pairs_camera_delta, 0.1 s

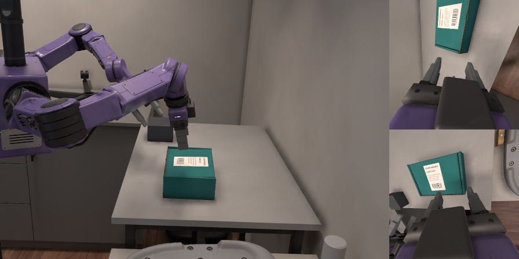R -33 26 1140, 12 82 56, 1 57 -82, 60. L -152 -42 1384, 60 80 9, -79 57 22, 60. Base. Camera 603, 6 -94 -33

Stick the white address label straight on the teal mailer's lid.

done
